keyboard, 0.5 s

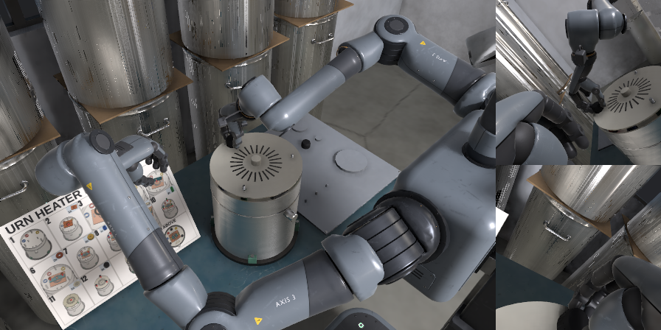R -39 705 807, 1 100 -1, -47 1 88, 23, tips 17 27 124, 25 67 124, 6 65 123, -14 43 56. L -196 618 598, 18 94 30, -49 34 -80, 20, tips 17 -29 123, 25 -65 125, 6 -65 124, -14 -66 121. Base. Camera 991, 0 70 71, 100 0 0

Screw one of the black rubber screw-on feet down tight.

R> a1 f1 q27 z6 thumb -3 -12 2 index 1 9 2 middle 0 5 1
